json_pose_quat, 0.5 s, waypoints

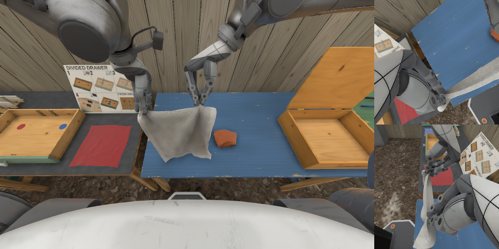R 387 -33 432, -50 0 -86, 35 91 -20, 0, tips 17 43 133, 26 52 135, 6 49 134, -11 51 132. L 388 127 398, -50 0 -87, -87 -5 50, 0, tips 16 -35 134, 23 -52 135, 6 -50 135, -11 -51 131. Base. Head 0 55. Camera 127 0 685, 57 0 -82, 0 -100 0
{"right": {"position": [0.387, -0.033, 0.432], "rotation": [0.254, -0.200, -0.945, 0.055], "gripper": 0.000, "thumb": [0.017, 0.043, 0.133], "index": [0.026, 0.052, 0.135], "middle": [0.006, 0.049, 0.134], "ring": [-0.011, 0.051, 0.132]}, "left": {"position": [0.388, 0.127, 0.398], "rotation": [0.177, 0.700, -0.666, -0.189], "gripper": 0.000, "thumb": [0.016, -0.035, 0.134], "index": [0.023, -0.052, 0.135], "middle": [0.006, -0.050, 0.135], "ring": [-0.011, -0.051, 0.131]}, "base": [0.000, 0.000, 0.000], "head": [0.000, 0.960]}

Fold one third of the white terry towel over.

{"right": {"position": [0.402, -0.034, 0.408], "thumb": [0.018, 0.060, 0.126], "index": [0.021, 0.039, 0.130], "middle": [0.006, 0.046, 0.132], "ring": [-0.011, 0.052, 0.132]}, "left": {"position": [0.401, 0.126, 0.383], "gripper": 0.001, "thumb": [0.018, -0.057, 0.126], "index": [0.022, -0.040, 0.130], "middle": [0.006, -0.045, 0.132], "ring": [-0.011, -0.052, 0.131]}}
